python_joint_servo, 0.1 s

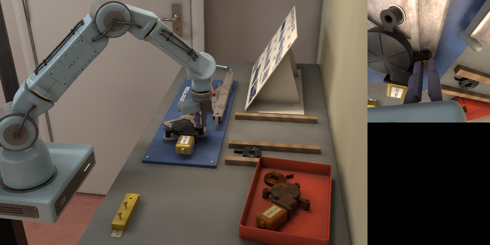R joints -27 41 6 92 -20 54 76, 542 283 53, 0 0 -100, 83 56 0, 9. Torso joints 571. Base. Camera 768 -1007 727, -19 87 -46, 98 20 -4
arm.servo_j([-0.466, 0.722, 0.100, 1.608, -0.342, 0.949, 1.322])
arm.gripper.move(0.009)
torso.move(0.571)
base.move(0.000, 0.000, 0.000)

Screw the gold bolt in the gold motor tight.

arm.servo_j([-0.463, 0.720, 0.102, 1.612, -0.343, 0.946, 1.315])
arm.gripper.move(0.020)
